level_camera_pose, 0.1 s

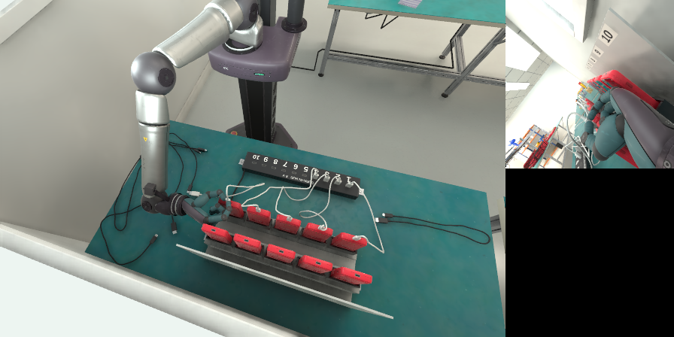R -94 594 210, 90 -10 42, 41 -7 -91, 0, tips 19 37 105, 18 56 110, 7 45 63, -10 43 56, -22 41 51. Base. Camera 754, -5 89 45, 100 6 0
R477649302590490542541493409000t500500500i500500500m500500500r500500500l500500500 B500500500

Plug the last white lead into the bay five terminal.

R477649302590490543543492410000t501516490i505480484m500500501r500499500
